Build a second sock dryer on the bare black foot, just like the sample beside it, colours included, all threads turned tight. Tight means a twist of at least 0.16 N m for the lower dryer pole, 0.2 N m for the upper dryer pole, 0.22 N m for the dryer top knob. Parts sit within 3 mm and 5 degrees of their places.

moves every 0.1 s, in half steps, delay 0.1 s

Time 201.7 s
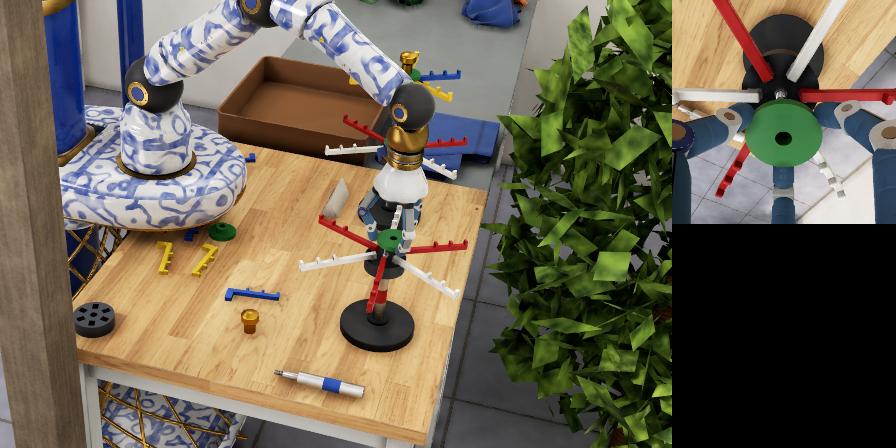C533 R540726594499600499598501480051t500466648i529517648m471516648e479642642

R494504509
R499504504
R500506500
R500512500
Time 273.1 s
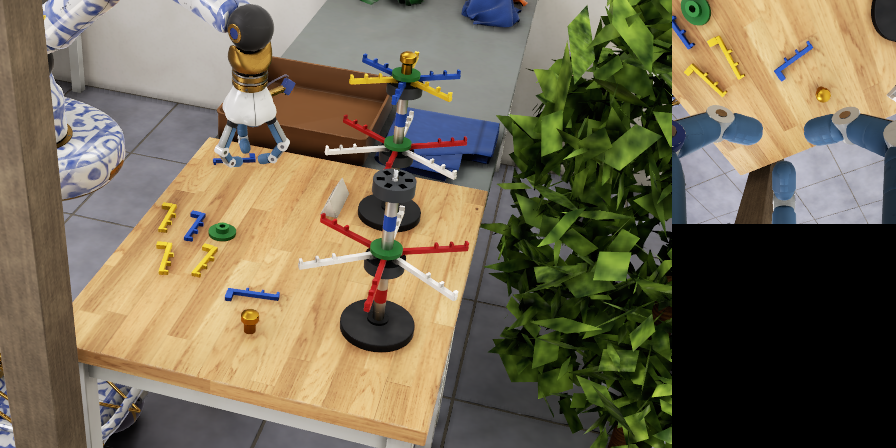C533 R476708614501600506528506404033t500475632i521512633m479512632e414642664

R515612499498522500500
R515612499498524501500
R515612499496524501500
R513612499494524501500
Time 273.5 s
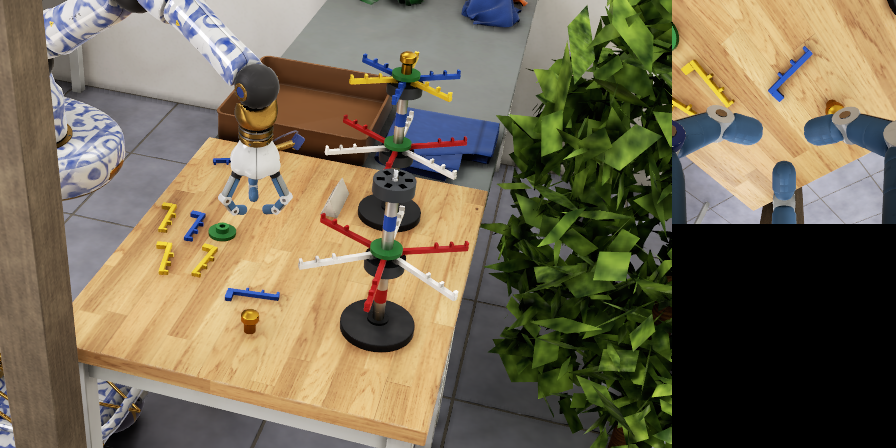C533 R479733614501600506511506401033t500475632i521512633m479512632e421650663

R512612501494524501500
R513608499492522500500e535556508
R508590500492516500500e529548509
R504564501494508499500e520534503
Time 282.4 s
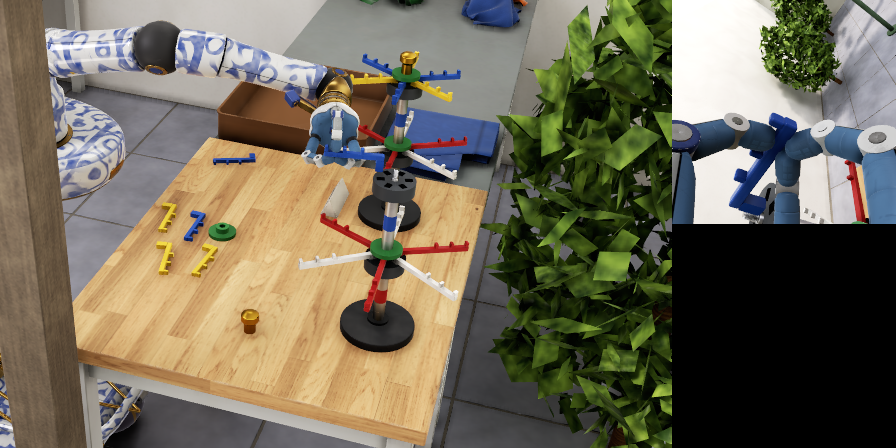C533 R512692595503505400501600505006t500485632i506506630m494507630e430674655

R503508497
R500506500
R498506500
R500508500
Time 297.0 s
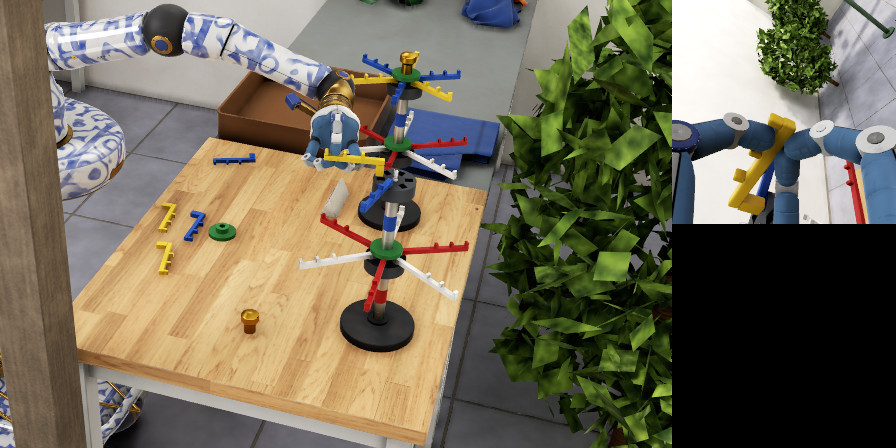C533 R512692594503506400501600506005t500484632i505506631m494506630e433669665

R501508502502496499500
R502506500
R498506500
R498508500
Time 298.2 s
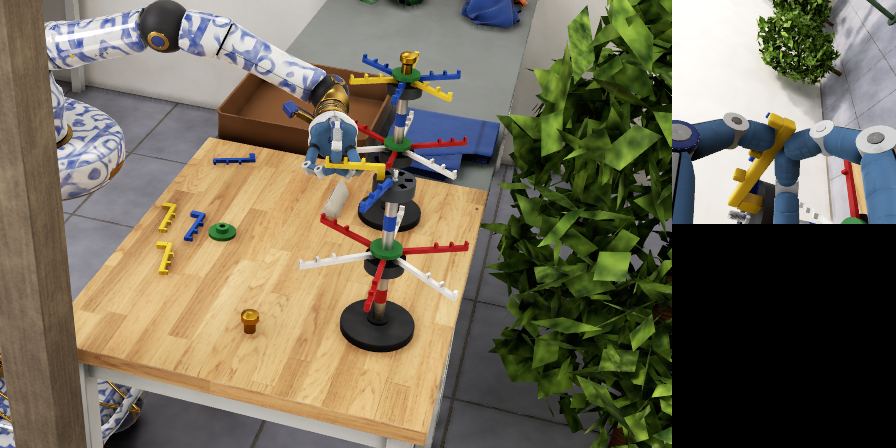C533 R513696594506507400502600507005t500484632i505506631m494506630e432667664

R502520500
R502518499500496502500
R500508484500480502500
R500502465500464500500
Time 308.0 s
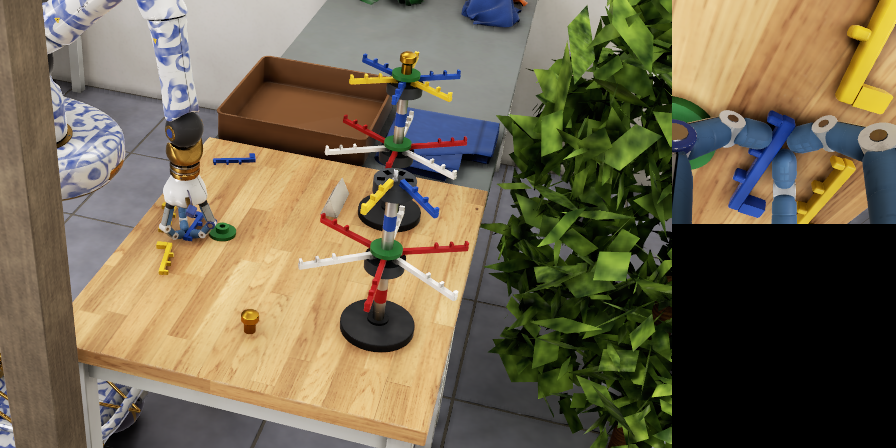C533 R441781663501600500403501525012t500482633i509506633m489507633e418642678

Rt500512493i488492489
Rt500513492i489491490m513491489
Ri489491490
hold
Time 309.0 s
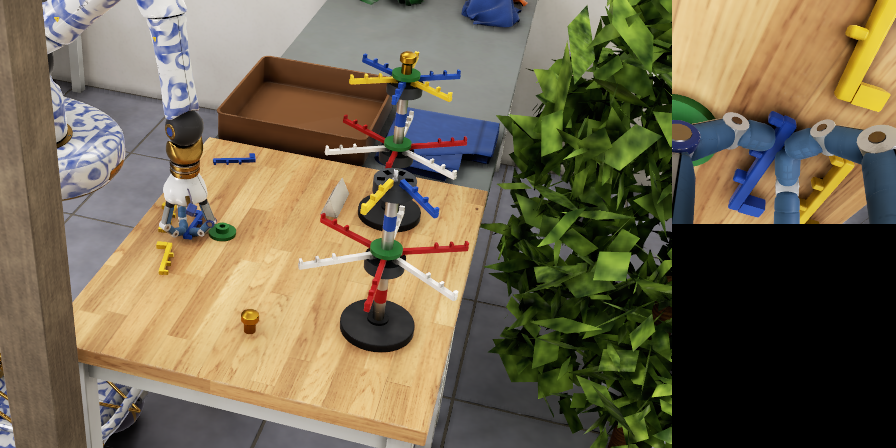C533 R441780663501600500403501525006t500484632i506506630m494506630e417641679

R503452497499500498500
R513438487495496487500
R526430475488492473500
R538426462482490461500
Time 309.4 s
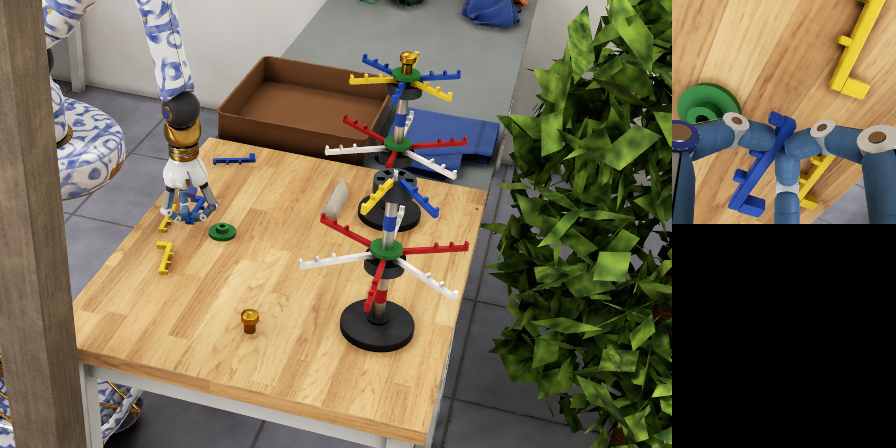C533 R443768660508600497403509523006t500484632i506506630m494506630e410634682

R545428457480490454500
R546430453480492454500
R546434453478494454500
R550434452476496451500
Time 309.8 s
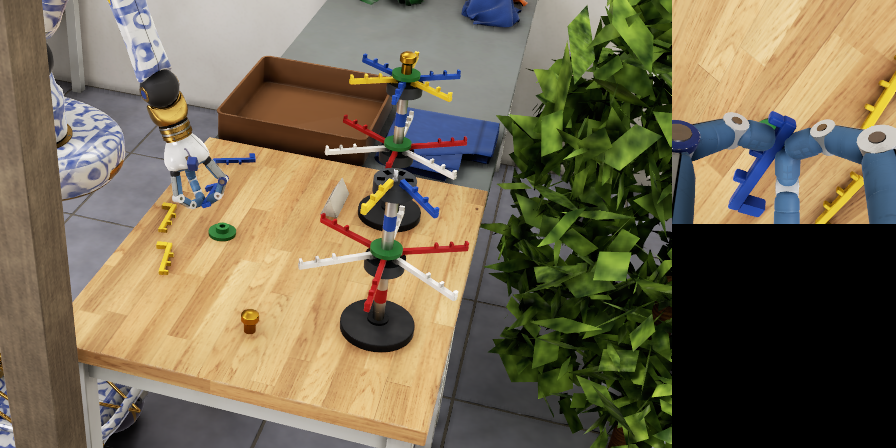C533 R454752650540590484410542513006t500484632i506506630m494506630e393624674

R554432451477500449500e466496461
R556432453477504449500
R558434454477510449500
R557436450478516452500
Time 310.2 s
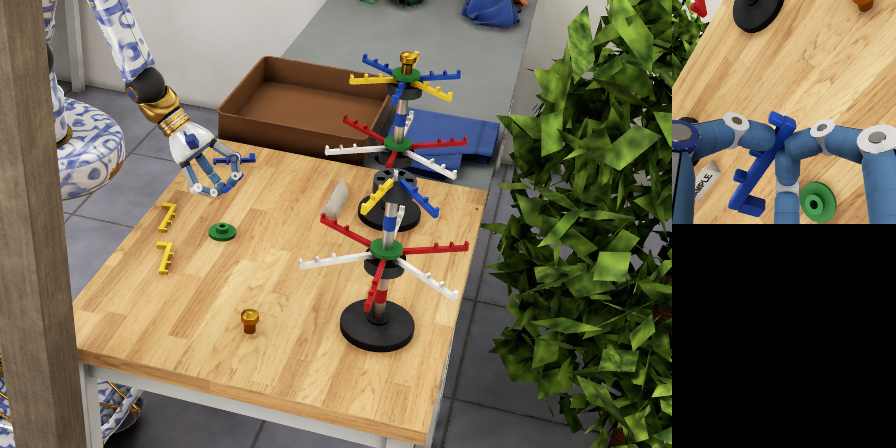C533 R466736639569565468432573503006t500484632i506506630m494506630e385623665

R558436446478520452500
R562436445478526454500
R564438445479530458500
R564438445480536461500
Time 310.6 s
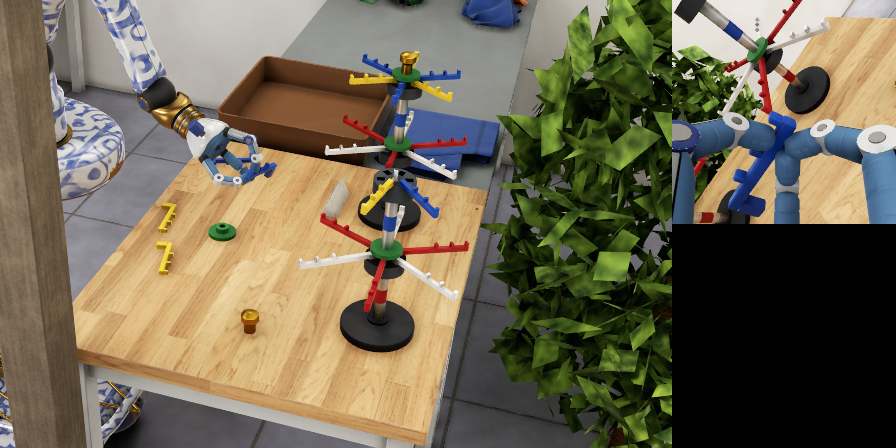C533 R479721626578533447460592499006t500484632i506506630m494506630e391627661

R564438445482542463500
R566440447485548468500
R568442448490552473500
R565446451493552476500
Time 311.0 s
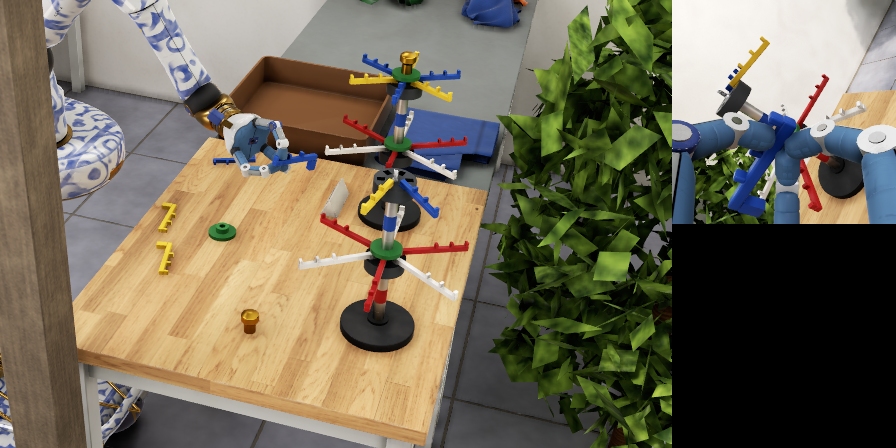C533 R492706613562507422484599496005t500484632i506506630m494506630e404635660

R564450453496552481500
R561456457501552486500t500512493i489491489m511490489
R557462460505550489500
R551470465506544493500
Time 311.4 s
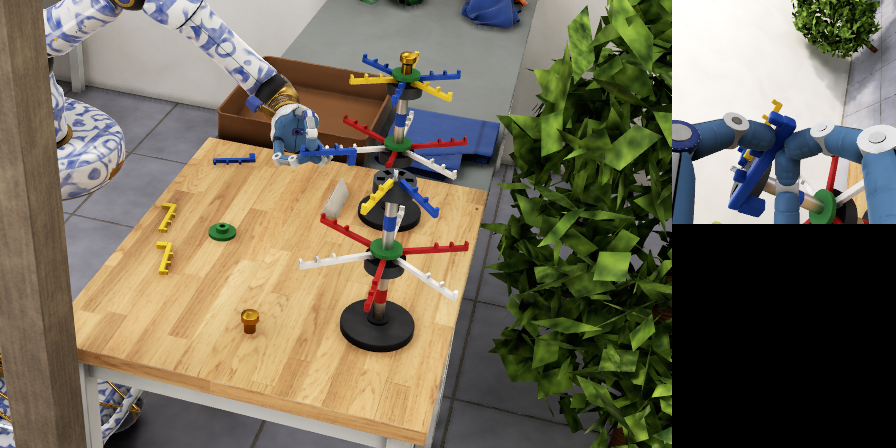C533 R504694602527501404496600500005t500484633i506506630m494506630e418647661

R546478470505538495500
R536492479505528497500
R525506487503518497500
R513506495500508498500
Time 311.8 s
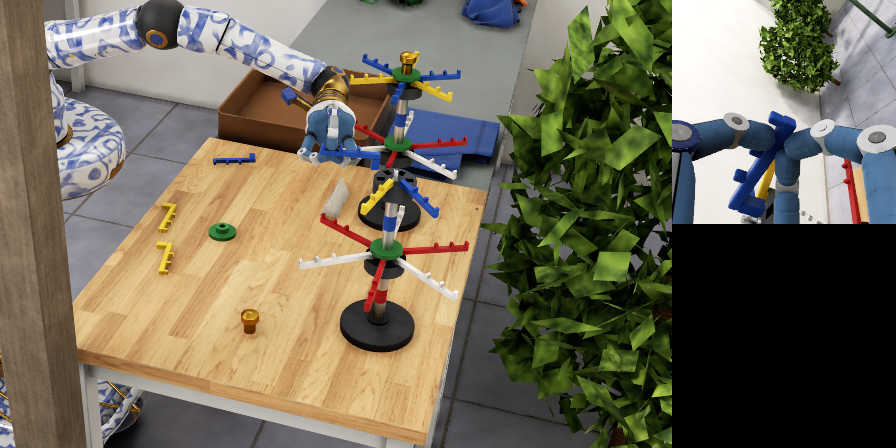C533 R511691595501505400500600505005t500484633i506506630m494506630e431665664

hold
hold
hold
hold
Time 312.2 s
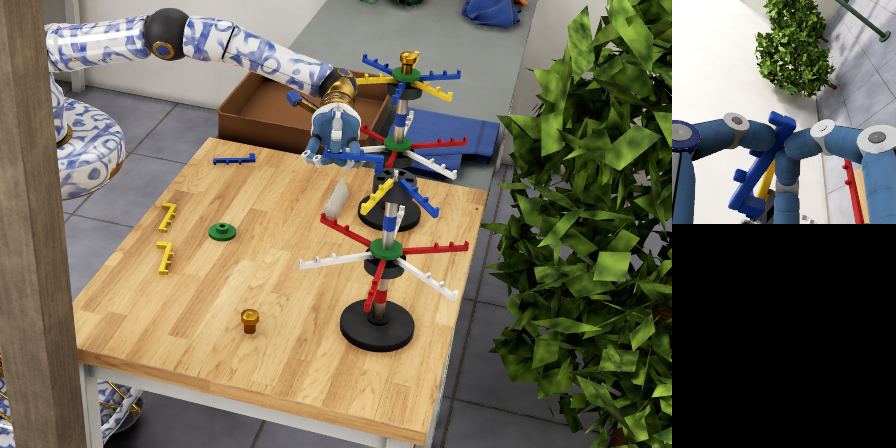C533 R512691595499505400500600505005t500484633i506506630m494506630e433671665

hold
R501500502
hold
hold
hold
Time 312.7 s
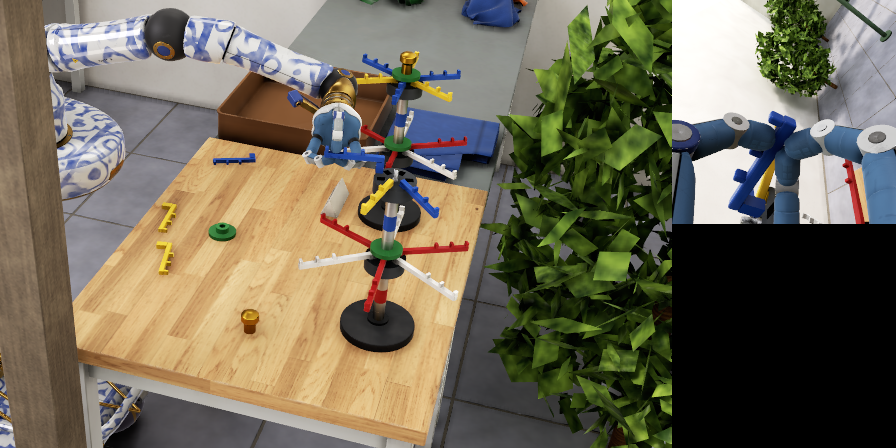C533 R512692595499505400500600505005t500484633i506506630m494506630e433671665

R504504493507496497500
R507510487513494497500
R504510491509496496500
R500508498
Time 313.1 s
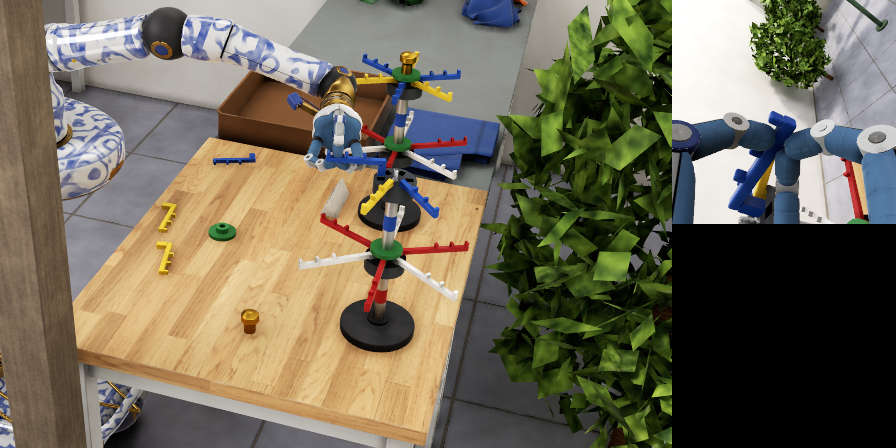C533 R513693594502511401502599511005t500484633i506506630m494506630e433670664

R502506500
R500506500
R500508500
R500508500
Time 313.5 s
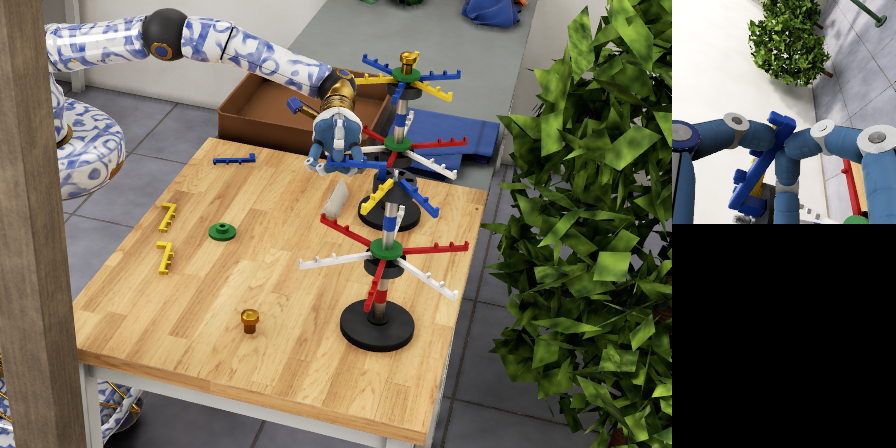C533 R513695594502511401503599511005t500484633i506506630m494506630e433671664

hold
hold
Rt500511494
hold
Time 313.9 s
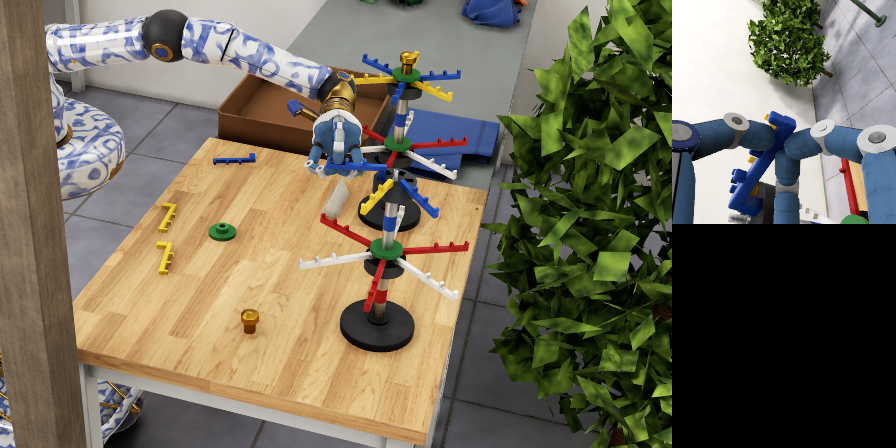C533 R513696594502511401503599511005t500484633i506506630m494506630e433671664

hold
Ri489491490m511491490
R498500500
hold
R498498500
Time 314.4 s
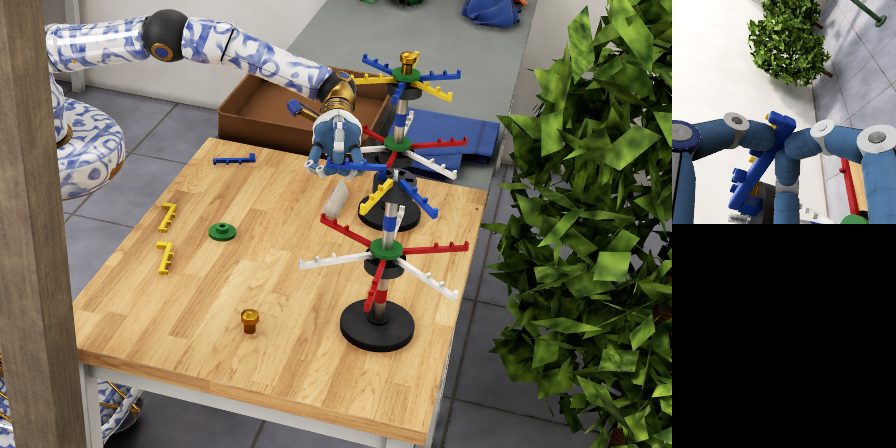C533 R513696594502511401503599511005t500484633i506506631m495506630e433671664

hold
hold
hold
R500508502504500501500
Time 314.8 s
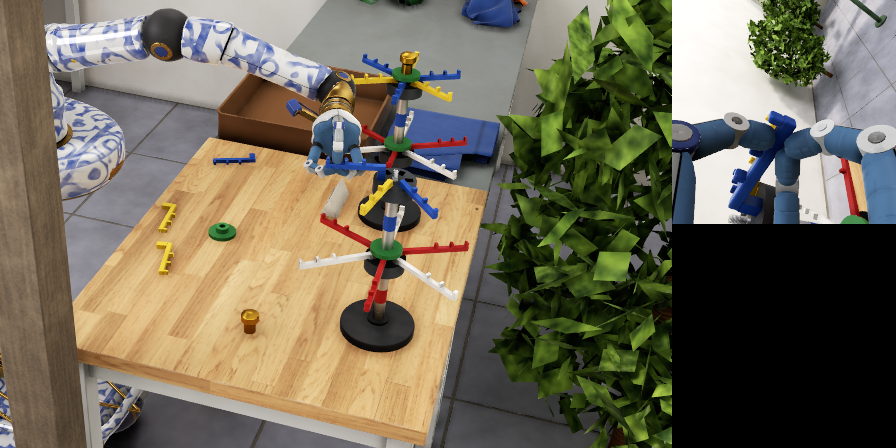C533 R513696594502511401503599511005t500484633i506506631m495506630e433671664

R500516502504502501500
R500518502500502502500
R502518500496496501500
R502512484496480501500
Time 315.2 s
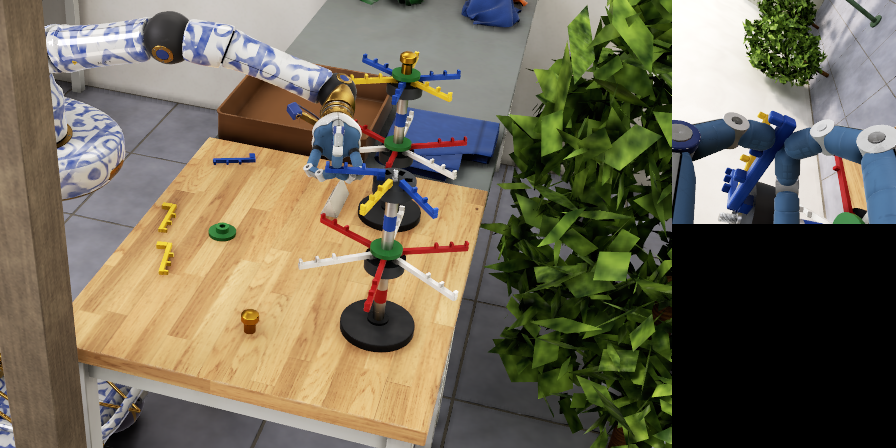C533 R513698594501512401502599512005t500484633i506506631m495506630e433673664

R500502465498464500500
R501500451500450498500
R506502446503438497500t500513491
R515502444503432497500
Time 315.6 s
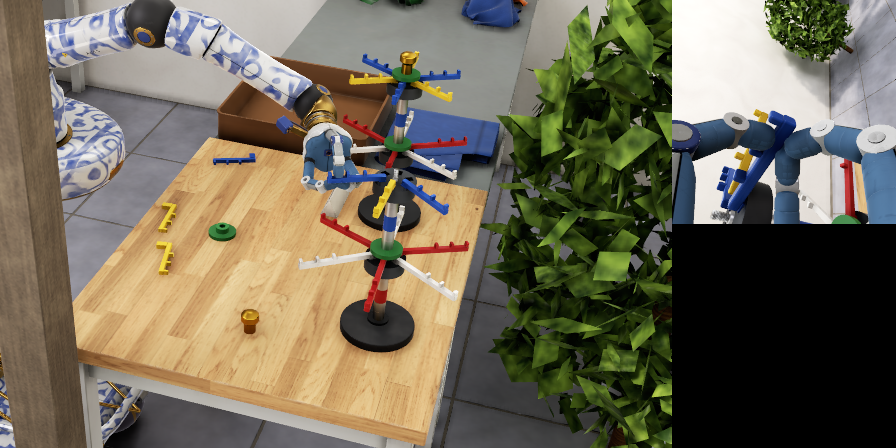C533 R515700588525509404500600509005t500484633i506506631m495506630e425660657

R523502444502428499500e430466430
R532502450502428499500
R536504459504432499500e436524405
R536504469504440499500e436552395
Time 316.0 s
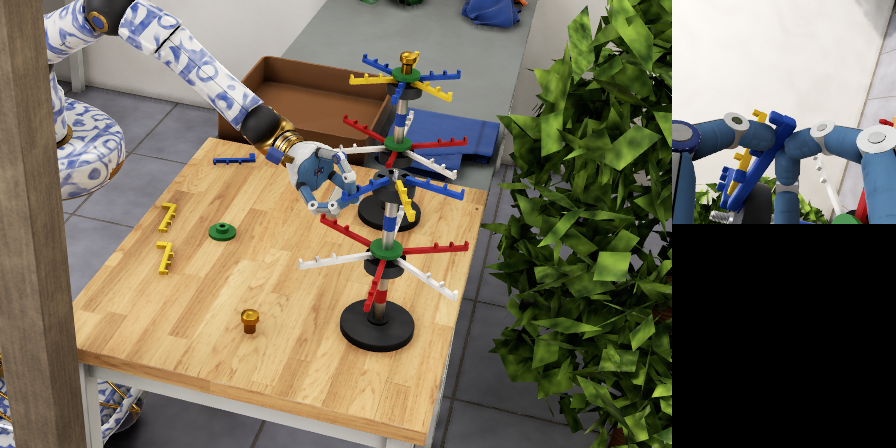C533 R521700577570509429497600509005t500484633i506506631m495506630e411653643

R530500476502452499500e443568403
R513496489499476498500e464546442
R497496497499500498500e489510485
R494496501499506498500
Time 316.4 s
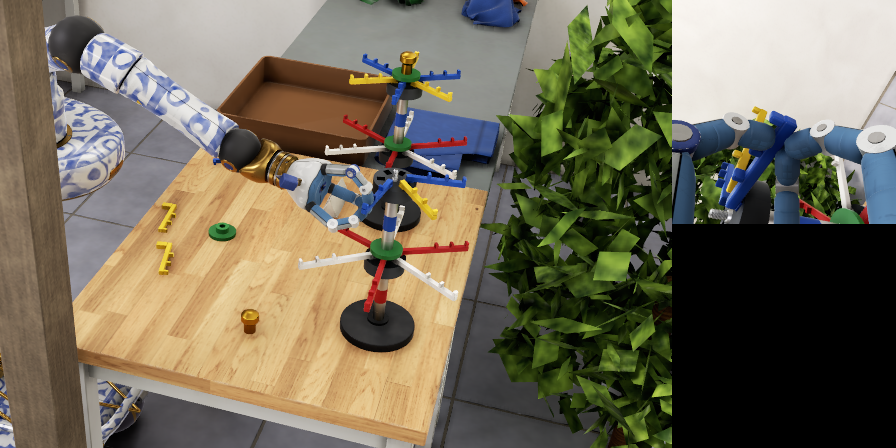C533 R527701572588510454493599509005t500484633i506506631m495506630e401663626

hold
hold
hold
hold
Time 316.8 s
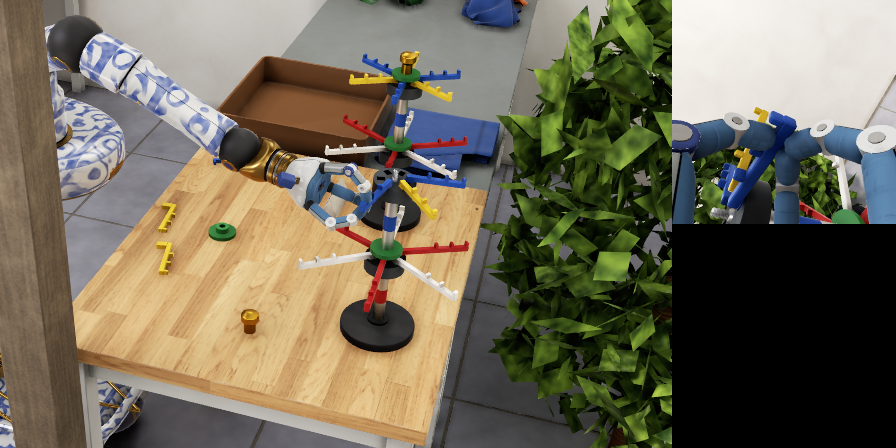C533 R526700573587509452495599509005t500484633i506506631m495506630e400662626

hold
hold
Rt500506496i494495495m506495495
R500500500t500500501i499500500m501500500
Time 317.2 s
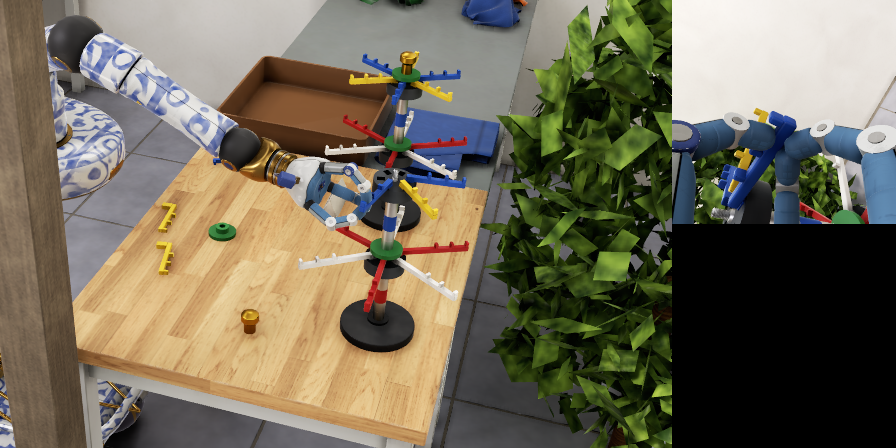C533 R526700572587509452495599509005t500484633i506506631m495506630e400662626

Rt500499500i501500500m499500500e497506495
Rt500498500i502501500m498501500
Rt500498499i502501499
Rt500497499i502501499m498502499
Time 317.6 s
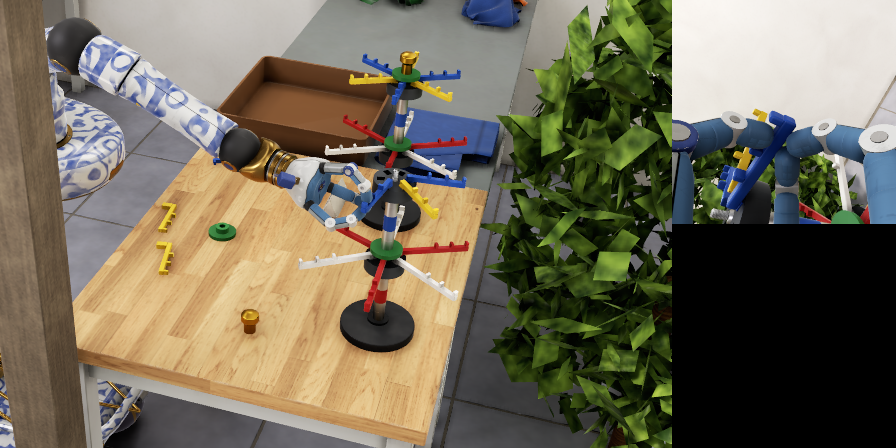C533 R526700572587509452495599509009t500483633i508507631m493507631e400663625

Rt500492500i510505501m490505501
Rt500488500i515507502m484507502
Rt500488500i516507502m483507502
R500500500t500494500
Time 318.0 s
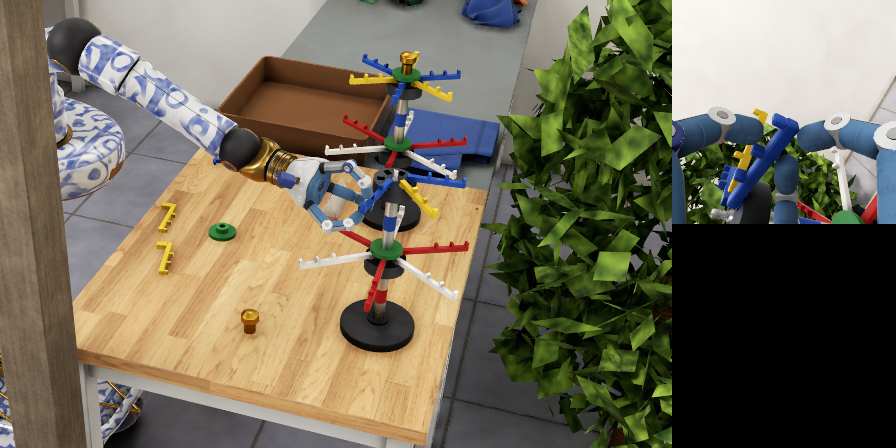C533 R526700572587509452495599509030t500473633i518512632m482512632e400663625

hold
Ri503501500
hold
R500500500
R500502500e496506493
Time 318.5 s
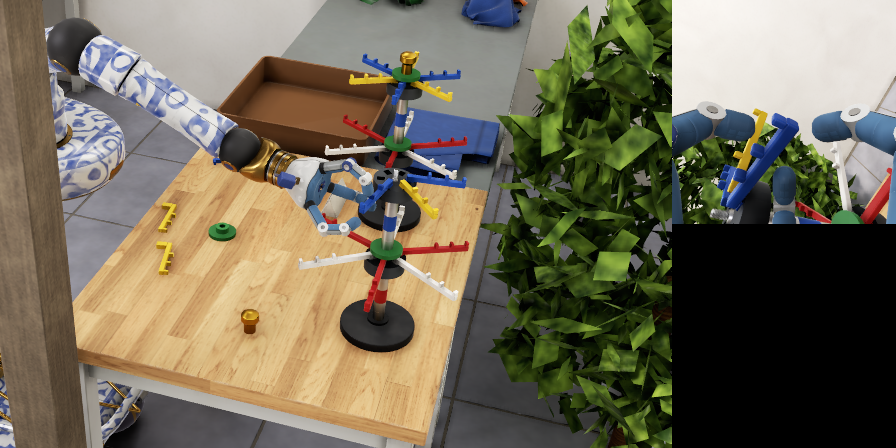C533 R526700572587509452495599509045t500469633i526515633m474515632e400663625

hold
hold
hold
R488498507
